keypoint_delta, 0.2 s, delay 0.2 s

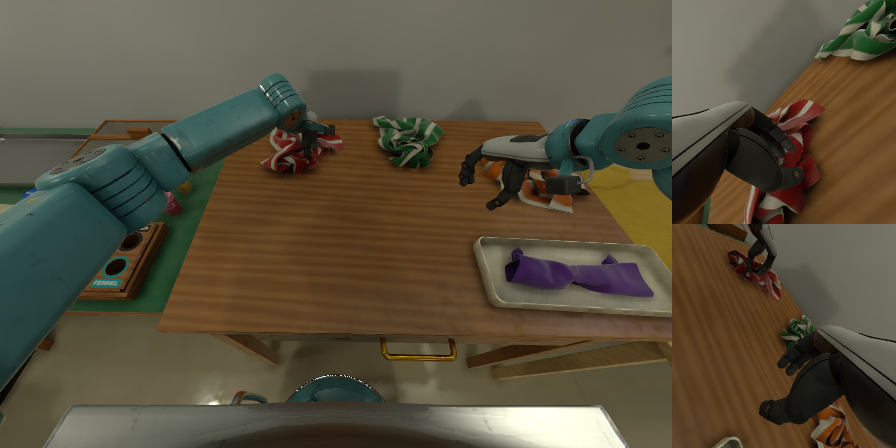R 265 339 312, 0 100 0, -41 0 91, 49, tips 15 15 124, 21 79 126, 4 79 125. L -68 421 532, 1 100 5, -10 5 -99, 25, tips 15 -27 125, 21 -66 126, 4 -67 125. Base. Head 0 55. Camera 1291, 0 82 57, 100 0 0

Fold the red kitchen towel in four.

R500500500502500496498500504t500500500i500500500m500499500 L501528503500500507500500498t500500500i500500500m500500500
